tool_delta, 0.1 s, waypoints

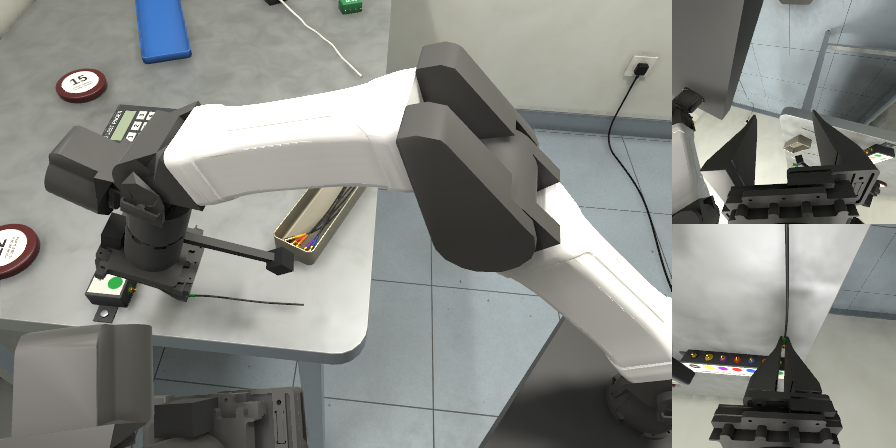R -179 536 298, -35 93 6, -12 2 -99, 5. L -47 440 55, 36 84 40, -93 37 6, 75. Camera 559, 1 80 60, 100 -1 0

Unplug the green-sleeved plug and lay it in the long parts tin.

R500500498500501499495 L500500500
